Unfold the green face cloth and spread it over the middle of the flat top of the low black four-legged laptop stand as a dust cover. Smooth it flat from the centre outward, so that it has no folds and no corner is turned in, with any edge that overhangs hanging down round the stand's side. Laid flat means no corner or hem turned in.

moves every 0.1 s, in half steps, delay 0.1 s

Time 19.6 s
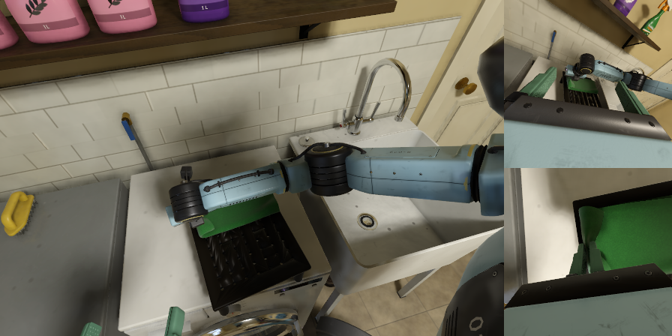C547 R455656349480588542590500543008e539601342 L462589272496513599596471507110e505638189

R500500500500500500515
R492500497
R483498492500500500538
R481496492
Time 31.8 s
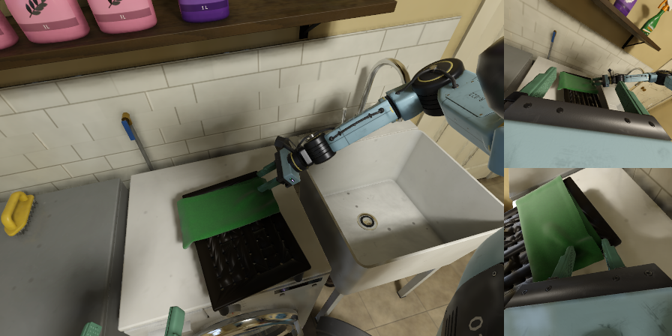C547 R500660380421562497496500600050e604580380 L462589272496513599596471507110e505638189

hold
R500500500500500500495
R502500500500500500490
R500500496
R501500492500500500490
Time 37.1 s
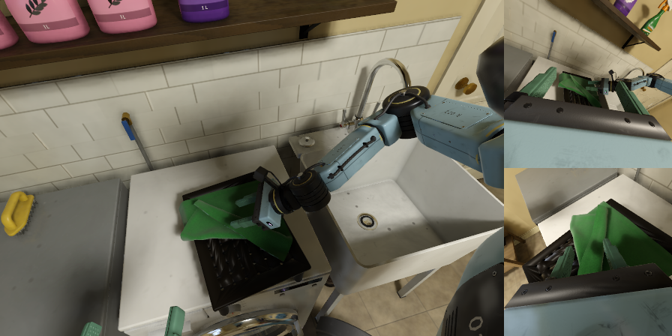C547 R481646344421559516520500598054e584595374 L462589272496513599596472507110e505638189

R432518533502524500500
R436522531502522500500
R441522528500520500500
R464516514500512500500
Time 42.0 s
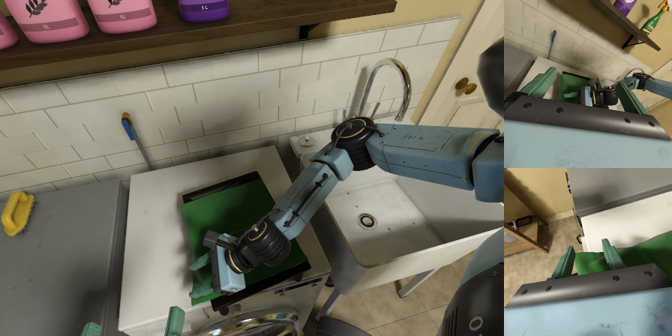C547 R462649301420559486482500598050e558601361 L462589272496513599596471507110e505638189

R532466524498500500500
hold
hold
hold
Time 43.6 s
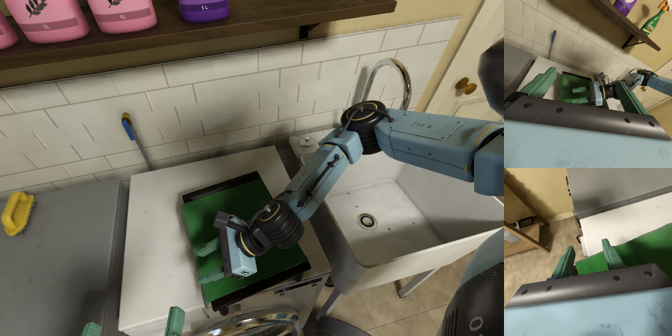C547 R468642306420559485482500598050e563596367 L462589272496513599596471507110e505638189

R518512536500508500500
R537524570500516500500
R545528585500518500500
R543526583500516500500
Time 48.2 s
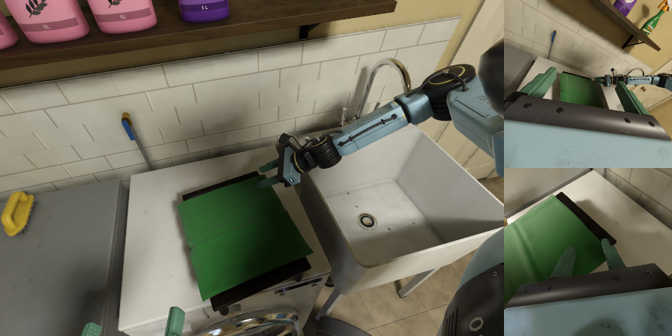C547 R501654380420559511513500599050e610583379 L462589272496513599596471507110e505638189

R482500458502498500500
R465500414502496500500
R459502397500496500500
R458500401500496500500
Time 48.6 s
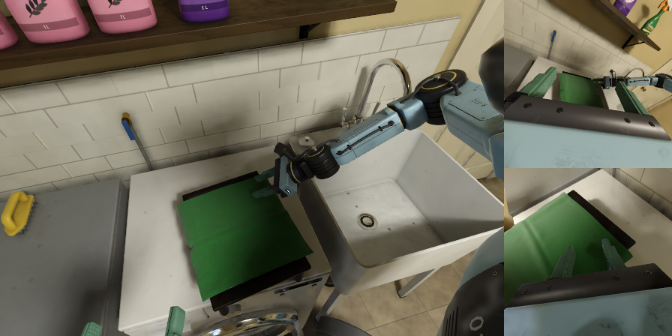C547 R497654368420559510511500599050e607586378 L462589272496513599596471507110e505638189

R460500401500496500500
R462502403500496500500
R465508412500496500500
R470516426500494500500
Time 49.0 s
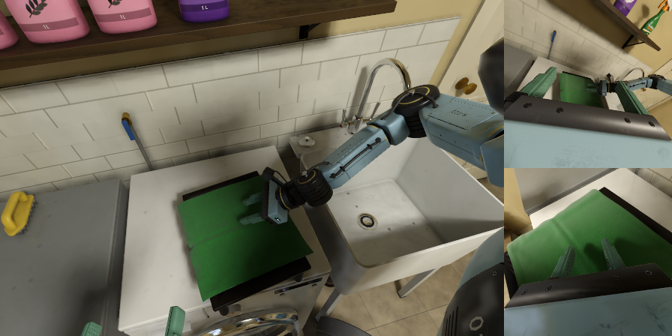C547 R488655347419559507509499600050e596593376 L462589272496513599596471507110e505638189

R476522441500492500500
R479524449500490500500
R476516443500486500500
R471506431500482500500
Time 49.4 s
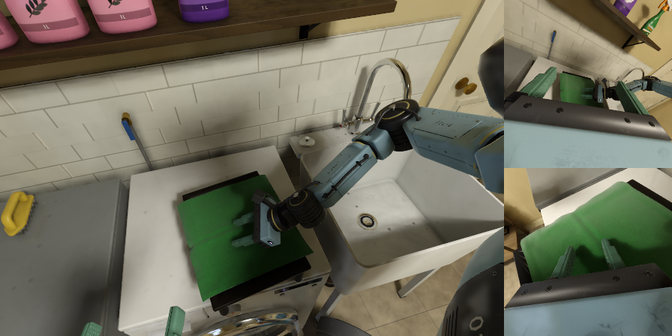C547 R483659333419559502502499600051e587600373 L462589272496513599596471507110e505638189

R470500426500480500500
R470500426500482500500
R470500426500482500500
R470500426500482500500
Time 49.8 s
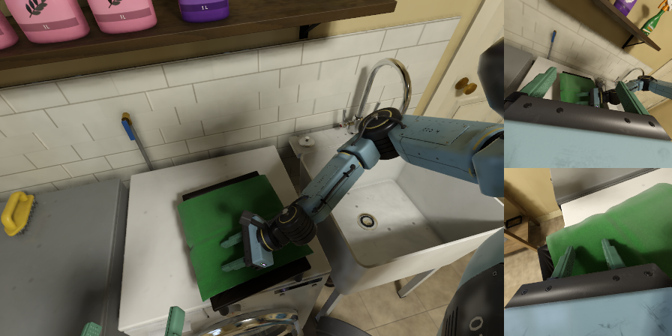C547 R476660317420559491488499599050e577603369 L462589272496513599596471507110e505638189

R468500426500482500500
R469496428500482498500
R476474441500484500500
R484456458500490500500
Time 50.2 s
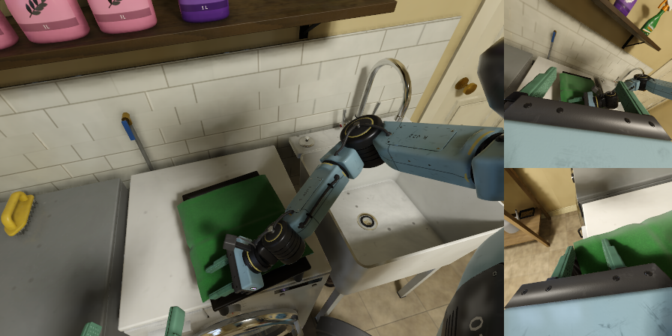C547 R470658301422559480474499597050e565603363 L462589272496513599596471507110e505638189

R492466479
R497488494500498500500
R500500500
hold
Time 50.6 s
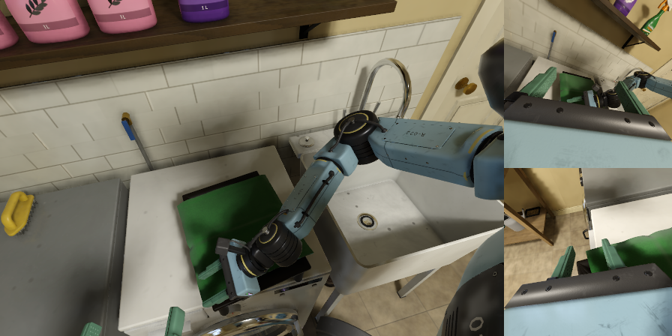C547 R468653297423559477471499596050e560600363 L462589272496513599596471507110e505638189

hold
hold
R519502544500512500500
R539504591498522500500
R545502607498526500500
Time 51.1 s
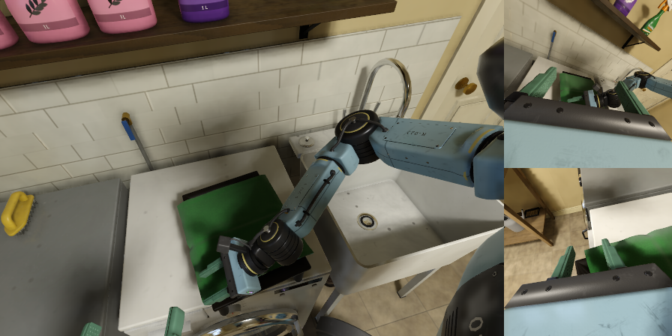C547 R470653301422559480474499597050e563600365 L462589272496513599596471507110e505638189

R543502607500526500500
R543504605500526500500
R543504603500526500500
R543510589500524500500
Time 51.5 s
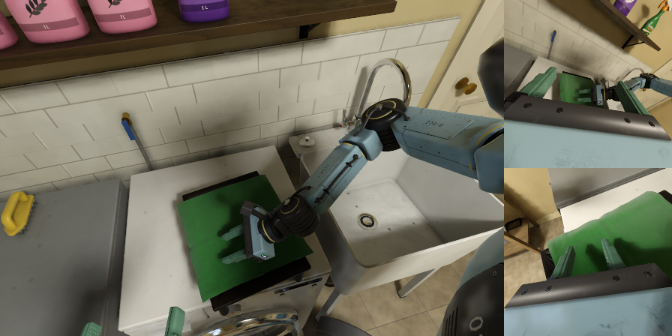C547 R479654324419559495494500600050e580598372 L462589272496513599596471507110e505638189

R541516569500518502500
R541524531500510500500
R543526495
R555516476500498500500
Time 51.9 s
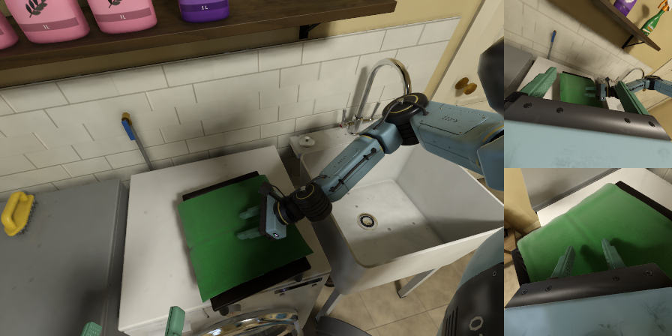C547 R489657339419559506507500600050e592597374 L462589272496513599596471507110e505638189

R568506469
R574502466500498500500
R574500464500498500500
R572500466500496500500
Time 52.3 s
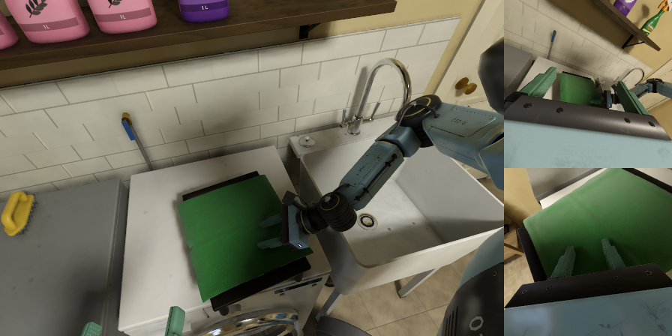C547 R505659332419559505506500600050e604599374 L462589272496513599596471507110e505638189

R572502466
R574502466500498500500
R572496466500496500500
R559476472
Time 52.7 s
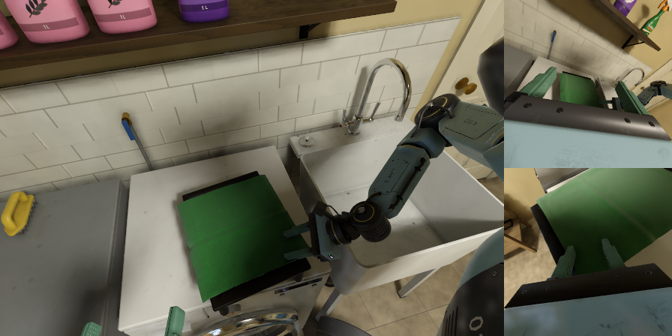C547 R521659325419559503504500600050e615597373 L462589272496513599596471507110e505638189

R540458480
R521468490
hold
hold
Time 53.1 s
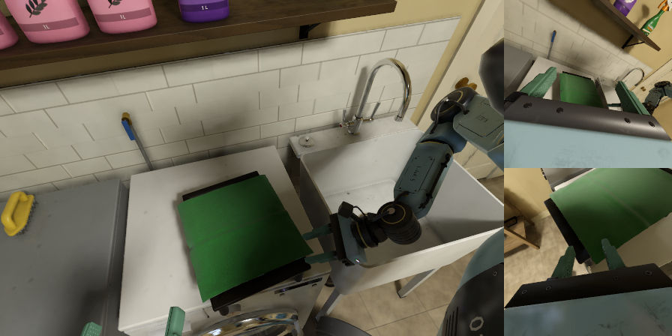C547 R529653321419559503503500600050e619594373 L462589272496513599596471507110e505638189

hold
R506480535500500500513
R512458572500500500527
R515450586
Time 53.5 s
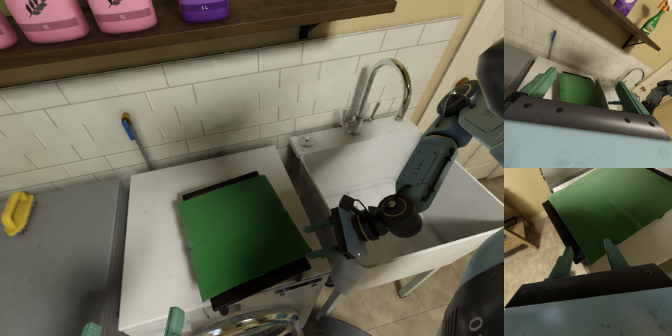C547 R530650327419559503503500600064e621590374 L462589272496513599596471507110e505638189

R515452584498500500520
R513452584
R513452584500500500514
R515452584
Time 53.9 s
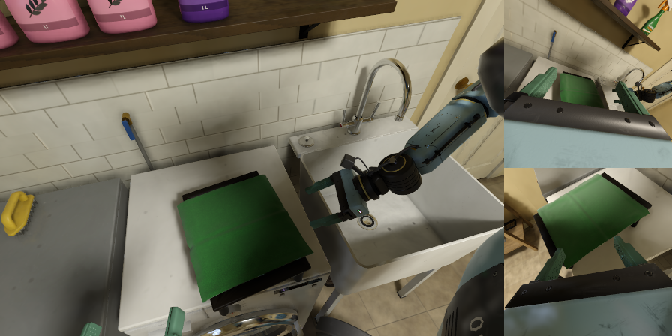C547 R533639345419559502503501600098e634571373 L462589272496513599596471507110e505638189

R514454580
R507470549
hold
hold
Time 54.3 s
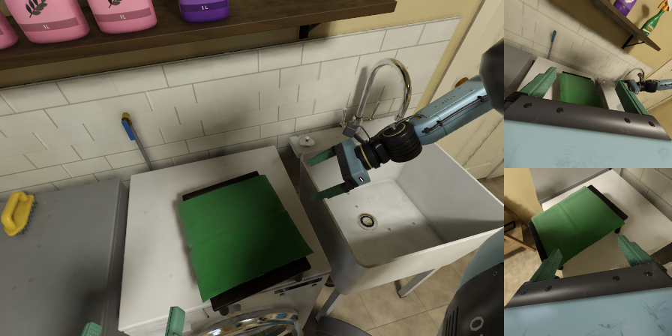C547 R535632358419559502502501600105e642559369 L462589272496513599596471507110e505638189

hold
hold
R500500500
hold
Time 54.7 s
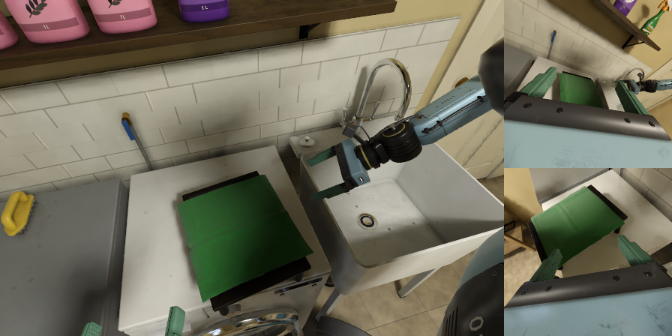C547 R535632358419559502502500600105e642559369 L462589272496513599596471507110e505638189

hold
hold
hold
hold
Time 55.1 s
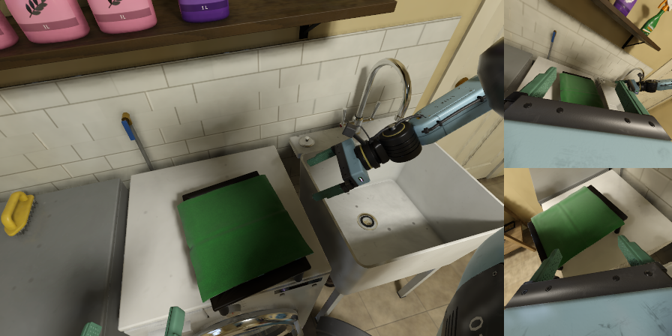C547 R535632358419559502502500600105e642559369 L462589272496513599596471507110e505638189

done
